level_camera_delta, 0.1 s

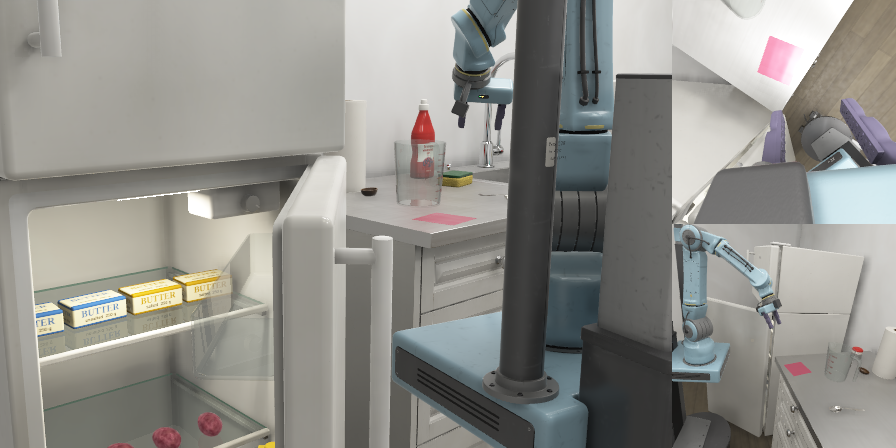R 245 96 1437, 0 86 51, 99 5 -9, 56. Base. Camera 309, 0 20 98, 100 0 0

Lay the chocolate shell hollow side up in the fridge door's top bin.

R467500537498492508500 B500500500
